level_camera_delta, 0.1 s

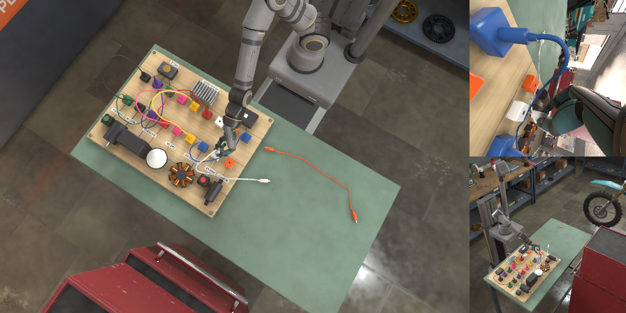R -58 1097 287, -69 65 -32, 40 -3 -92, 1, tips 14 31 103, 15 50 105, 6 38 53. Base. Camera 1159, 0 97 24, 100 0 0

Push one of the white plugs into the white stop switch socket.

R497499500495521502499t502516493i502483493m500500500 B500500500
